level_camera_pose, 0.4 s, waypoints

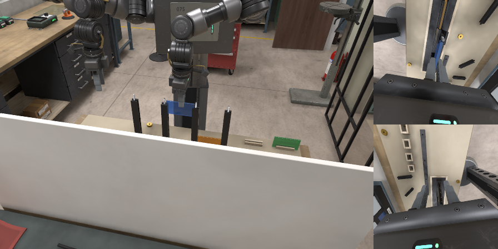R -328 538 931, 0 100 0, -3 0 100, 40. L -12 592 891, 0 100 0, -21 0 -98, 5. Base. Camera 1722, 1 62 79, 100 -1 0
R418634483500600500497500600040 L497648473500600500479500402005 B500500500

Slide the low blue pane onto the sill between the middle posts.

L497672473500600498479498402000
